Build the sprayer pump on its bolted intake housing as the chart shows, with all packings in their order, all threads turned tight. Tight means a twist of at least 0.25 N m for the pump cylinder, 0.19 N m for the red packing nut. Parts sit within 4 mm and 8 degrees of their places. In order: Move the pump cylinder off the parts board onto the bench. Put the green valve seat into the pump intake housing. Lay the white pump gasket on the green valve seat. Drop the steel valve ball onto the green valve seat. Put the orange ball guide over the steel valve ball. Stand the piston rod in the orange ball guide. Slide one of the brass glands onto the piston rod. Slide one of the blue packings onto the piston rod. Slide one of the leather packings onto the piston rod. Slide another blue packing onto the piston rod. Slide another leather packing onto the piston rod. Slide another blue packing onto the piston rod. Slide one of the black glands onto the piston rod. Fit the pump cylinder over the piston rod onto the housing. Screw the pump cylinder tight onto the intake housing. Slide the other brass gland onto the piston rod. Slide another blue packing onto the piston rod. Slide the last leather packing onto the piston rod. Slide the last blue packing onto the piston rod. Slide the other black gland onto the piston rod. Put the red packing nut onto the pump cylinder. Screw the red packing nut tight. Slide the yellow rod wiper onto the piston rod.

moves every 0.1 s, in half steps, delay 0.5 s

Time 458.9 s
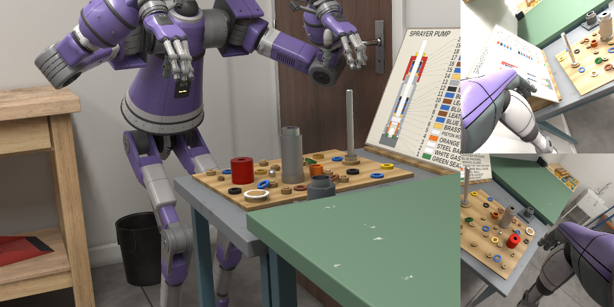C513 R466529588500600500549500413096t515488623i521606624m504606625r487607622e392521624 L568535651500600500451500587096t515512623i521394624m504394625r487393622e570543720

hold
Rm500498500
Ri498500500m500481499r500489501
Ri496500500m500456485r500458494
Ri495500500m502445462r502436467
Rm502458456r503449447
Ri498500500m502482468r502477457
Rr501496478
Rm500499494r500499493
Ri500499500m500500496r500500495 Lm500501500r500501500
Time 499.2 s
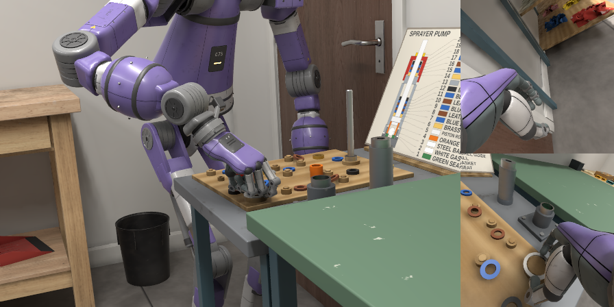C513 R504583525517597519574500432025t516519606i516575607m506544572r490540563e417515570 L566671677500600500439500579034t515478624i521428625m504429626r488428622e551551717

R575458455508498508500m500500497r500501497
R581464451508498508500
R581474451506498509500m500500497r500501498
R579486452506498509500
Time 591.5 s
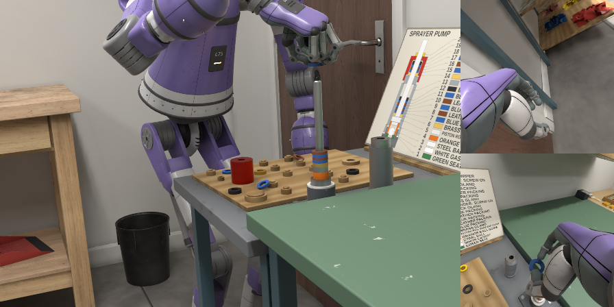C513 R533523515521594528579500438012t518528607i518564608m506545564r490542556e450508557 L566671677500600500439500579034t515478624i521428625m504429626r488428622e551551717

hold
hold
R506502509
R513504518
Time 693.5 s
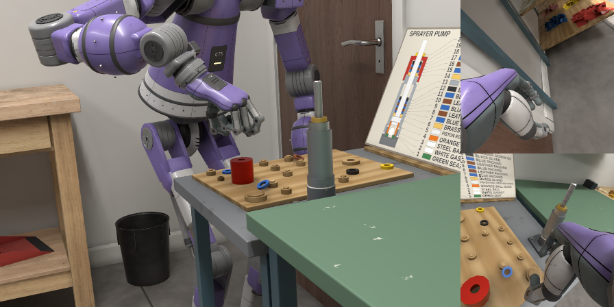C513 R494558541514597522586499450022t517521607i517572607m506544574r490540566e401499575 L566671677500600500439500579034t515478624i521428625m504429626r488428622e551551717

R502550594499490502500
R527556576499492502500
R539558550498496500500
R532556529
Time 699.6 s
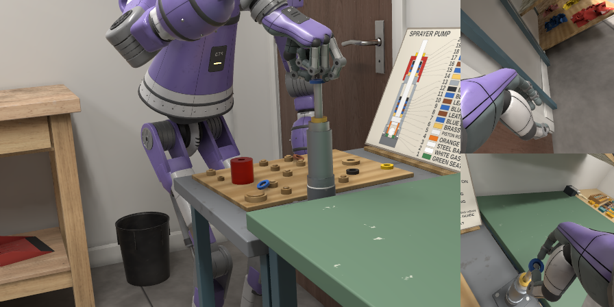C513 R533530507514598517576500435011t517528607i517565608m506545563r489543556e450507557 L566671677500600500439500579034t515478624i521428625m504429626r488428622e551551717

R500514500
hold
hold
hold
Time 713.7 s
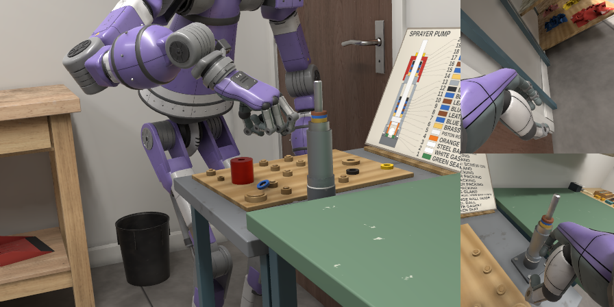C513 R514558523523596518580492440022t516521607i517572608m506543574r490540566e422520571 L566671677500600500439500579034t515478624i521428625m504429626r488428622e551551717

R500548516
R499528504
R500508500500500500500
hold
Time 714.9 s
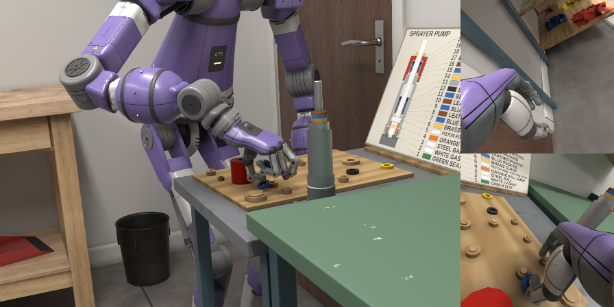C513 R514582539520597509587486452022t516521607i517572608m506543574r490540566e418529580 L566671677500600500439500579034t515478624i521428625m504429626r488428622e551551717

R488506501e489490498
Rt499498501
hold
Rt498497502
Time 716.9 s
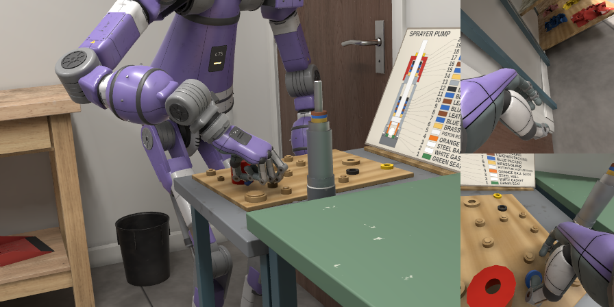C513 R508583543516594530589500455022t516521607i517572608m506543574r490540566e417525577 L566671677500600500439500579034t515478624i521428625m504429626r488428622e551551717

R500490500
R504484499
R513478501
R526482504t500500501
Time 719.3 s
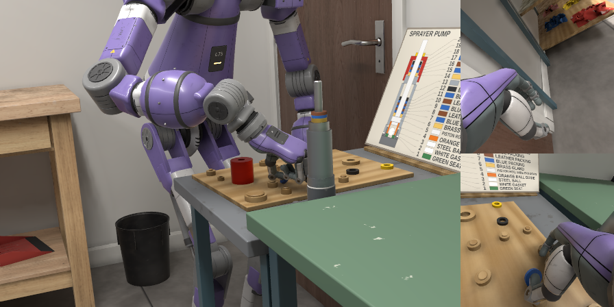C513 R525583544515594530589500455021t517521606i517572608m506543574r490540566e431531575 L566671677500600500439500579034t515478624i521428625m504429626r488428622e551551717

R493498498
R494498499
R494500499
R494498499
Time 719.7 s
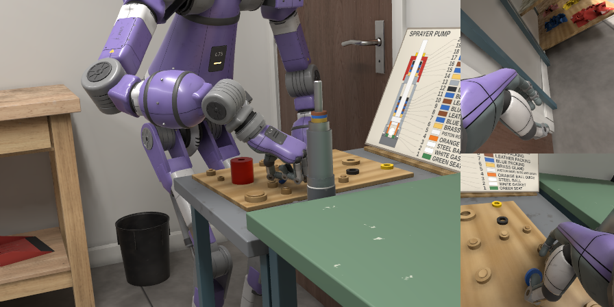C513 R524583544515594530589500455021t517522606i517572608m506543574r490540566e430531575 L566671677500600500439500579034t515478624i521428625m504429626r488428622e551551717

hold
R498500499
hold
R500500500
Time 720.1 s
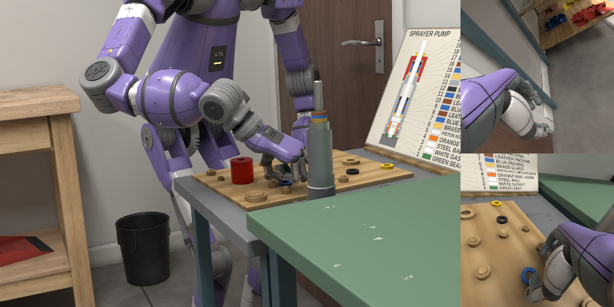C513 R523582544515594530589500455021t517522607i517572608m506543574r490540566e429530575 L566671677500600500439500579034t515478624i521428625m504429626r488428622e551551717

hold
hold
R499494502500504500500
R497486505500510500500
R496482509500518500500
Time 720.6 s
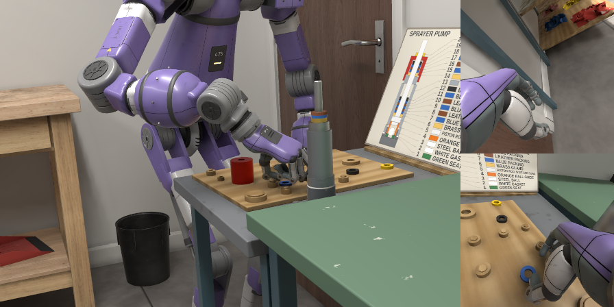C513 R522582544515594530589500455021t517522607i517572608m506543574r490540566e429530575 L566671677500600500439500579034t515478624i521428625m504429626r488428622e551551717

R495482512500524500500
R493492514500528500500
R495504514500528500500
R497516511500522500500
R498524507500512500500
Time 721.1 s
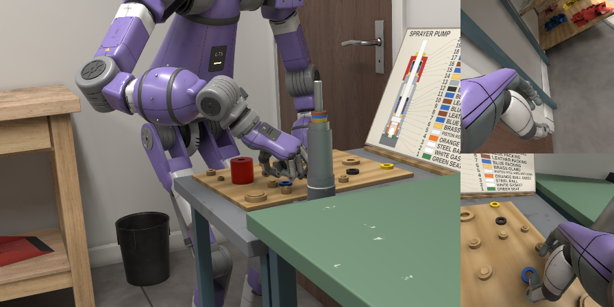C513 R522579545518594529585500447021t517522607i517572608m506543574r490540566e426530576 L566671677500600500439500579034t515478624i521428625m504429626r488428622e551551717

R499520502
R500510500500502500500
hold
hold
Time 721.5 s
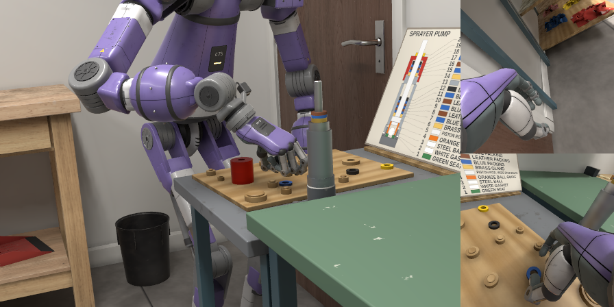C513 R521581547523594525574500433021t517522607i517572608m506543574r490540566e422531579 L566671677500600500439500579034t515478624i521428625m504429626r488428622e551551717

R500508500t500501500i500499500
R498516500t500505500i500495500
hold
R500504500i500495500
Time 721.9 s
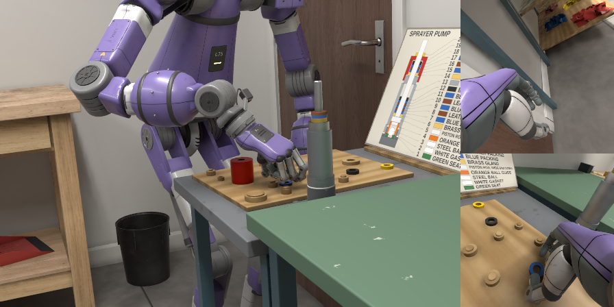C513 R521583547523594525573500432021t517522607i517572608m506543574r490540566e423533581 L566671677500600500439500579034t515478624i521428625m504429626r488428622e551551717

Ri500495500
Rt500501500i500495500
Rt501502500i501495500
Rt500501500i500499500
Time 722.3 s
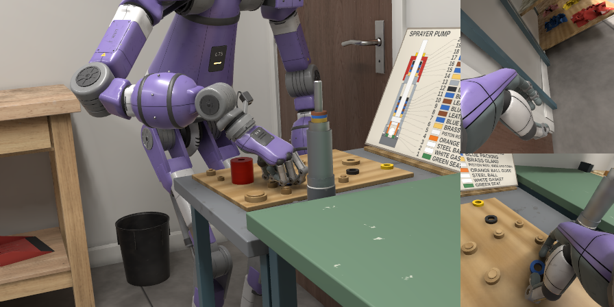C513 R521585547523594525574500432015t517526607i517568608m506543574r490540566e423533581 L566671677500600500439500579034t515478624i521428625m504429626r488428622e551551717

Rt500502499i500498499r500500499
R500500500t500504497i501496497m500500497r500500497
R500490500t500504497i501495497
R500474498t500506497i501492497m500500497r500500497
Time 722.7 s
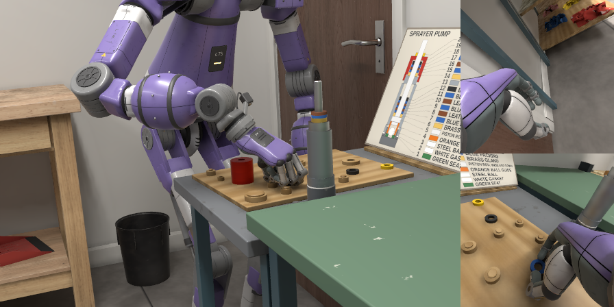C513 R521585547523594525574500432012t517526607i518564608m506543574r490540566e423533581 L566671677500600500439500579034t515478624i521428625m504429626r488428622e551551717

R497446488t500505498m500500497r500500497e491474480
R493424479m500500497
R490412467m500500497r500500497
R488406460502498500500
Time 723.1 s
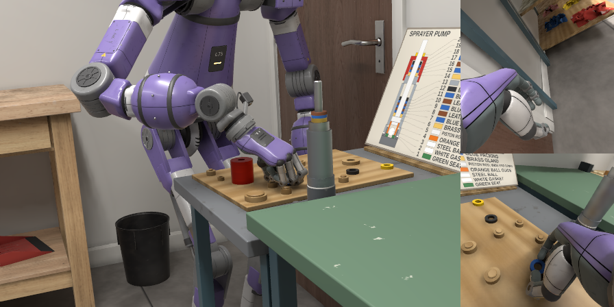C513 R521583547523594525574500432012t518528607i518565608m506543571r490540563e423533581 L566671677500600500439500579034t515478624i521428625m504429626r488428622e551551717

R487404456m500500497r500501497
R487404456
R487404456
R489404455500498500500m500501498r500501498
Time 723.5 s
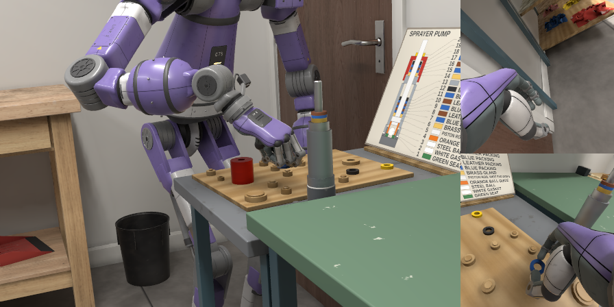C513 R519567542523594525573500432012t518527607i517564609m506544568r490540560e421527576 L566671677500600500439500579034t515478624i521428625m504429626r488428622e551551717

R492406450
R499410445
R517424434t499505497m500501499r499502499
R536442427500498500500
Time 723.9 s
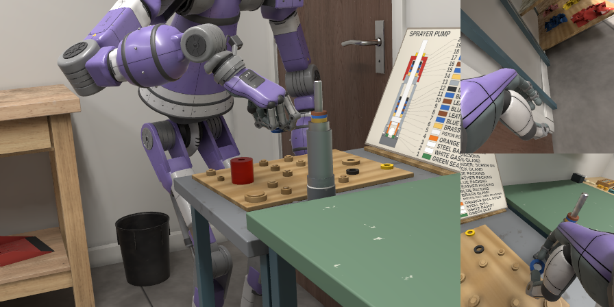C513 R517550534523594526574500433012t518527607i517564608m506544565r490541558e421518570 L566671677500600500439500579034t515478624i521428625m504429626r488428622e551551717

R553462421
R561482423498498500500
R555494437
R539500457498500500500
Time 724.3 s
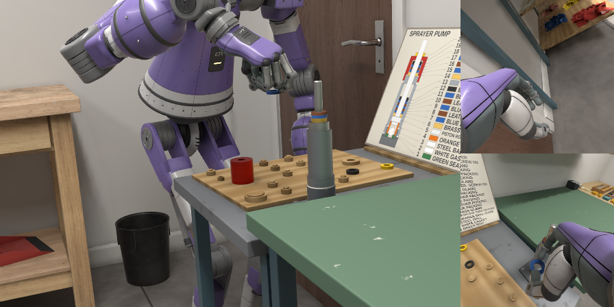C513 R517531522523594526575500433012t518527607i517564608m506545564r490542556e428512564 L566671677500600500439500579034t515478624i521428625m504429626r488428622e551551717

R520502479498500500500
hold
hold
hold
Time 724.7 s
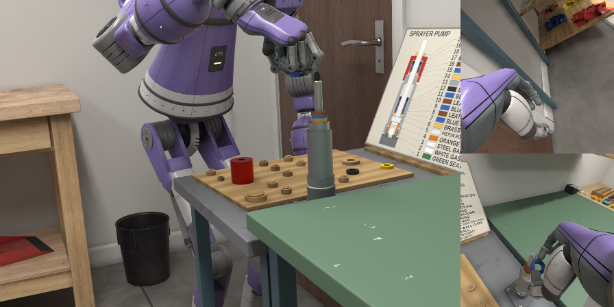C513 R528526507522594527576500435012t518527607i517564609m506545563r489544555e448507557 L566671677500600500439500579034t515478624i521428625m504429626r488428622e551551717

hold
R506500507
R514502513
R516504517
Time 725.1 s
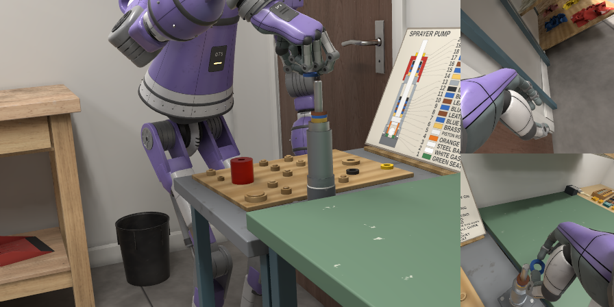C513 R530526505522594526576500435012t518527607i517564609m506545563r489544555e452506557 L566671677500600500439500579034t515478624i521428625m504429626r488428622e551551717

R514506517
R509508510
R503512505
R500514500
R500514500
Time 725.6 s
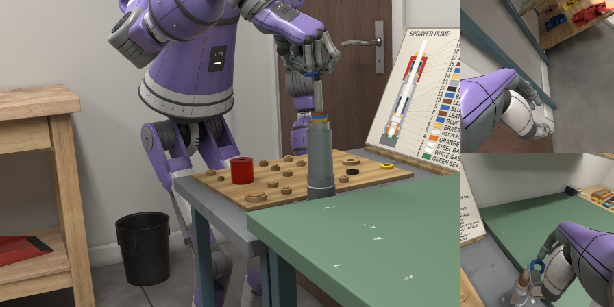C513 R532526507522594526576500435012t518527607i517564609m506545563r489544555e452507557 L566671677500600500439500579034t515478624i521428625m504429626r488428622e551551717

R500520500
R500528500
R500540500
R500548500
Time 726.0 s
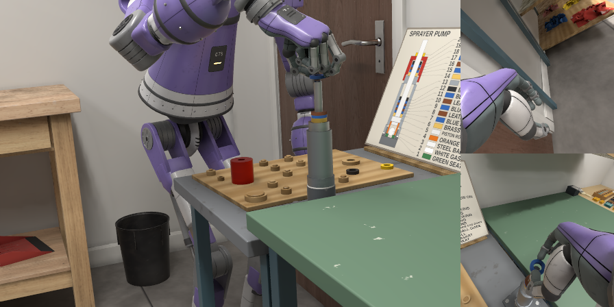C513 R533529508522594526576500435012t518527607i517564609m506545563r489544555e452508558 L566671677500600500439500579034t515478624i521428625m504429626r488428622e551551717

R500542500
R500528500
R500514500
hold
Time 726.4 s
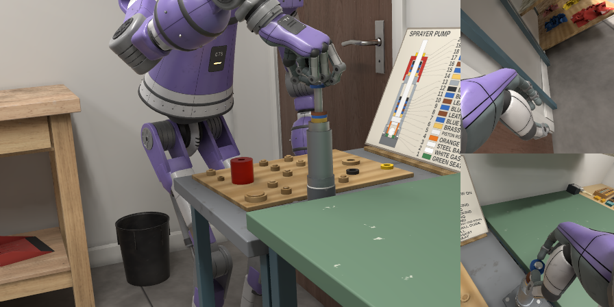C513 R533534508522594526576500435012t518527607i517564609m506545563r489544555e451511559 L566671677500600500439500579034t515478624i521428625m504429626r488428622e551551717

hold
hold
R500502500t499503499i501496498
R500504500t499500500i500499500
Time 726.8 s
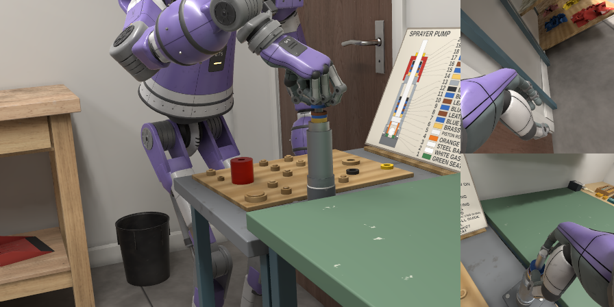C513 R533541508522594526576500435012t518527607i517564609m506545563r489544555e451514560 L566671677500600500439500579034t515478624i521428625m504429626r488428622e551551717

Rt500499500i500501500
R498500499t500498500i499502500
R491498490t500497500i499503500
R483492481t500493501i499508500m500499504r500498504
R481470482t500496499i500506499m500498507r501497506
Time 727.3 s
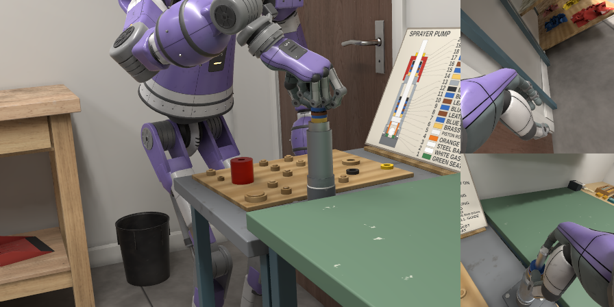C513 R533541508522594526576500435013t517527607i517564609m506545563r489544555e451514560 L566671677500600500439500579034t515478624i521428625m504429626r488428622e551551717

R485446491i500504499m500498508r501498507
R501420514m500500506r500499506e493466487
R517408537m500500504r500499505
R525406553
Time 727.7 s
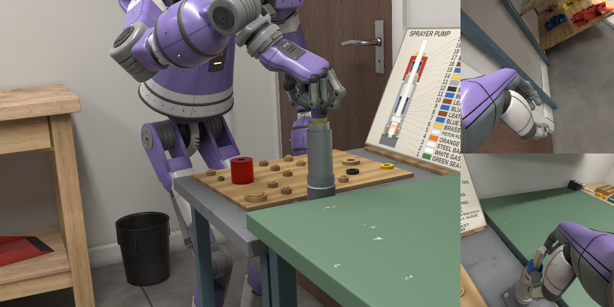C513 R531540506522594526576500435020t517522608i517570609m506545565r489542557e451513560 L566671677500600500439500579034t515478624i521428625m504429626r488428622e551551717

R530424563m500500502
R537470573
R540524579
R537568573502502500500
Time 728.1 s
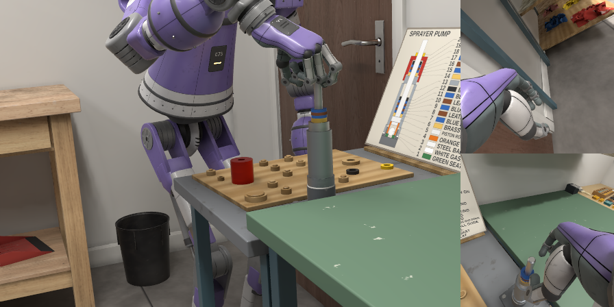C513 R532523510522594526576500435021t517521606i517572608m506543573r490540565e450507557 L566671677500600500439500579034t515478624i521428625m504429626r488428622e551551717

R532584564
R529594561
R529596561
R529596561500502500500
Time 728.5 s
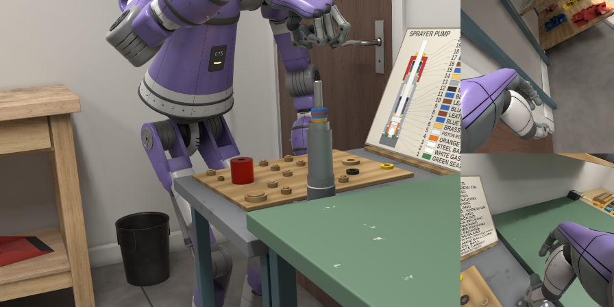C513 R539519523522594525576500435021t517521606i517572608m506544574r490540566e450508557 L566671677500600500439500579034t515478624i521428625m504429626r488428622e551551717

R527592559
R527592559e503542528
R529592559e507542529
R529594559500502500500e512546534
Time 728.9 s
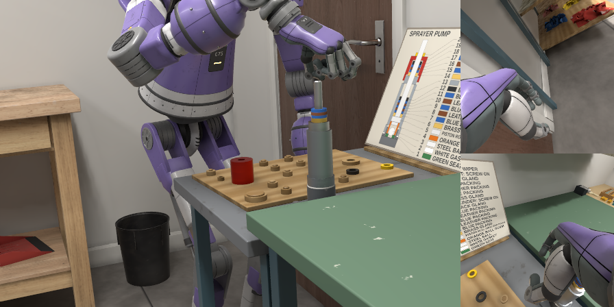C513 R546540538523594526575500434021t517521606i517572608m506544574r490540566e449519563 L566671677500600500439500579034t515478624i521428625m504429626r488428622e551551717

R528592557e513546538
R525588552
R519584543
R510570524
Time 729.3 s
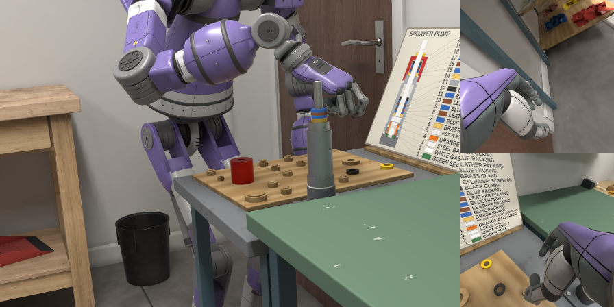C513 R551557548523594525575500433021t517521606i517572608m506544574r490540566e450528569 L566671677500600500439500579034t515478624i521428625m504429626r488428622e551551717

R504548509
R503526503
R500510500
hold
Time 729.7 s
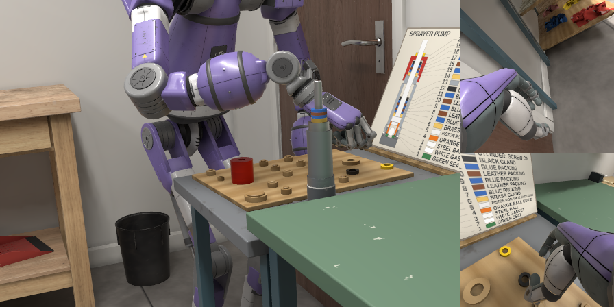C513 R557576559523594525574500433021t517521606i517572608m506544574r490540566e453537576 L566671677500600500439500579034t515478624i521428625m504429626r488428622e551551717

hold
hold
R500500500
R500504500t500505500i500495500
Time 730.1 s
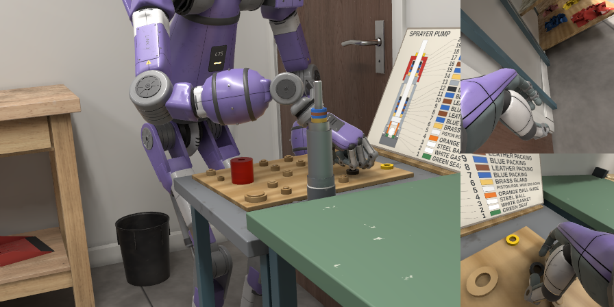C513 R558582561523594525574500433021t517521606i517572608m506544574r490540566e454539579 L566671677500600500439500579034t515478624i521428625m504429626r488428622e551551717

R500512500
R500512500i500495500
Rt500502500i500495500
Ri500495500
R500500500t500502500i500495500
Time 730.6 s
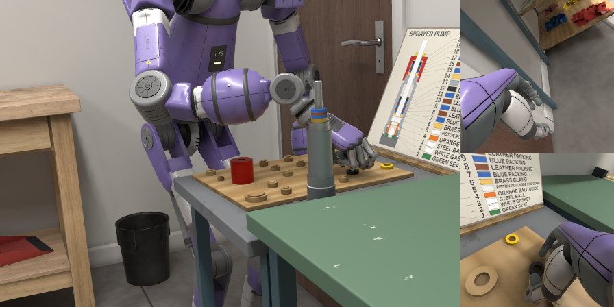C513 R557583560523594525574500433018t517524606i517570608m506544574r490540566e454539579 L566671677500600500439500579034t515478624i521428625m504429626r488428622e551551717

Rt501503500i501495500
Rt500500499i500498499
Rt500503498i501496498m500500498r500501499
Rt500505497i501495496m500500497r500500497
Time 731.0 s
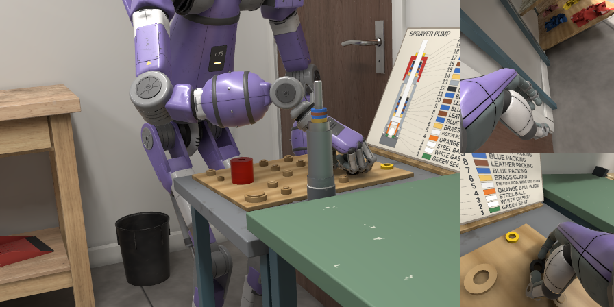C513 R557584560523594525574500433012t517527607i517564608m506544574r490540566e454540579 L566671677500600500439500579034t515478624i521428625m504429626r488428622e551551717

R500494500i501495497m500500497
R500480500i501494497m500500497r500500497
R495456489m500500497r500500497
R487432470m500500497
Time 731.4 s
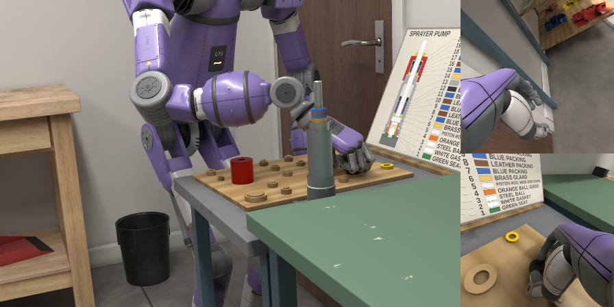C513 R557584560523594525574500433012t517526607i518563608m506544574r490540566e454540579 L566671677500600500439500579034t515478624i521428625m504429626r488428622e551551717

R478416452m500500497r500500497
R473410441
R470410435m500500497r500501497
R467410434500498500500e483446457
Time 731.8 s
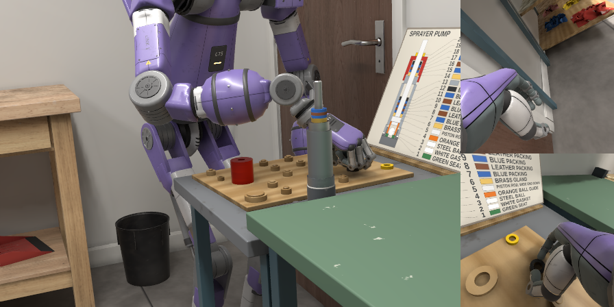C513 R557580560523594525574500433011t518528607i518564608m507544570r490540562e454539578 L566671677500600500439500579034t515478624i521428625m504429626r488428622e551551717

R467412434m500500497r500501498
R467412432
R469410433502498500500
R469410433m500501499r500501499
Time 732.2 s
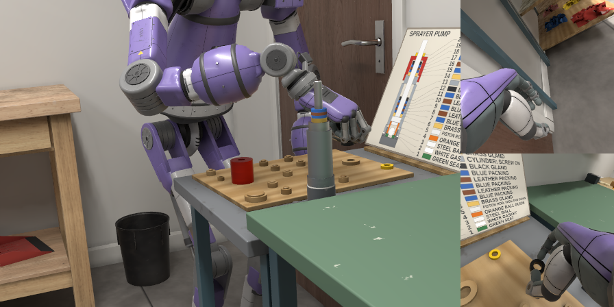C513 R551562548523594525574500433011t518528607i518564608m507544567r490540559e450530570 L566671677500600500439500579034t515478624i521428625m504429626r488428622e551551717

R469412431500498500500
R465414426
R462432421
R458456412500498500500
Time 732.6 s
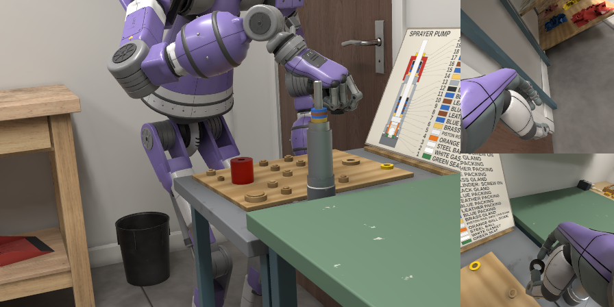C513 R544543534523594526575500433011t518528607i518564608m507544564r490541557e448520563 L566671677500600500439500579034t515478624i521428625m504429626r488428622e551551717

R460482413
R469506433
R482516459
R491510482
